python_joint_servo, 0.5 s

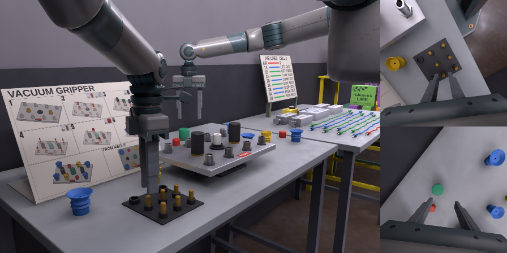R joints 81 19 -94 62 -94 81 -80, 744 -138 110, -2 0 -100, -83 -56 2, 70. L joints 89 70 -123 131 66 -65 -45, 395 372 63, 0 0 -100, -93 37 0, 30. Torso joints 822. Base. Camera -118 797 340, 66 -72 -21, -74 -68 0
right.servo_j([1.415, 0.324, -1.633, 1.077, -1.641, 1.413, -1.400])
right.gripper.move(0.070)
left.servo_j([1.559, 1.224, -2.150, 2.283, 1.154, -1.137, -0.792])
left.gripper.move(0.030)
torso.move(0.822)
base.move(0.000, 0.000, 0.000)

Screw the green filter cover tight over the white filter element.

right.servo_j([1.370, 0.223, -1.635, 0.792, -1.637, 1.359, -1.951])
left.servo_j([1.559, 1.224, -2.150, 2.284, 1.153, -1.137, -0.791])
